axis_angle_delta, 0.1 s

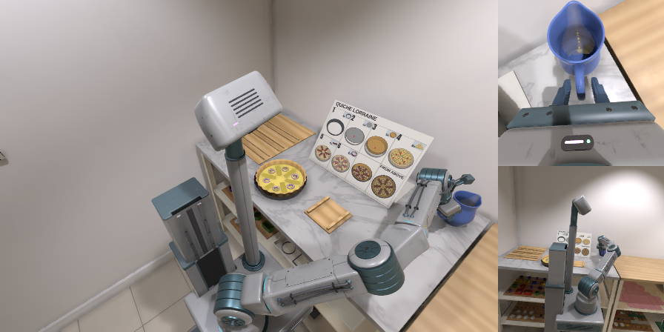R 284 723 65, 23 47 -85, 91 -42 1, 40. Base. Camera 358 -87 820, -64 40 -65, 60 79 -10

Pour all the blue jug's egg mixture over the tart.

position: 0.0 -0.1 3.8; rotation: -0.17 0.98 0.11 0.1
base: 0.0 0.0 0.0
